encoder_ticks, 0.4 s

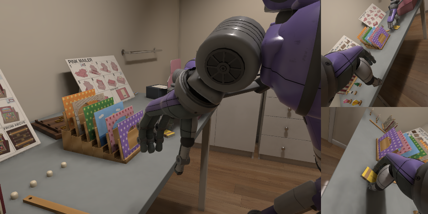R joints 104 46 -94 111 69 -42 -3, 476 -48 815, 10 -3 -99, 33 95 1, 37, tips 15 20 124, 21 73 126, 4 71 125, -12 68 122. L joints 126 127 -94 133 109 -53 -38, 303 388 952, 14 0 -99, -81 58 -12, 58, tips 15 -11 125, 21 -83 125, 4 -83 125, -12 -84 122. Torso joints 378. Base. Camera 172 740 1146, 36 -89 -27, -93 -38 0
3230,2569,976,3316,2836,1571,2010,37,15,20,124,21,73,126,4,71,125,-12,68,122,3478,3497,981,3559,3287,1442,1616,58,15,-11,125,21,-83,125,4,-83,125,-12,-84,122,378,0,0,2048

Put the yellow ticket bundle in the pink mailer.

3248,2571,965,3323,2844,1567,2018,21,16,34,122,21,63,123,4,65,124,-12,64,121,3478,3497,978,3559,3285,1444,1615,57,15,-10,125,21,-82,125,4,-84,125,-12,-84,122,379,0,0,2048
